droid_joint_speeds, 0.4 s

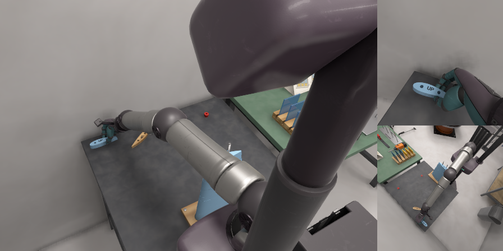R joints -9 95 -2 31 32 15 -6, 807 159 20, 3 33 -94, 99 -10 0, 15, tips 15 32 124, 23 62 125, 6 62 124, -10 40 64, -21 39 58. Torso joints 778. Base. Camera -148 334 1041, 60 -37 -71, -48 -87 4

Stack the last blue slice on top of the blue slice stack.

[0.06, -0.36, 0.14, 0.47, -0.01, -0.11, -0.14, 1.00, 0.000, 0.003, 0.000, 0.000, -0.003, 0.000, 0.000, -0.004, -0.001, 0.000, 0.000, -0.010, 0.001, 0.000, -0.006, 0.000, 0.000, 0.000, 0.000]
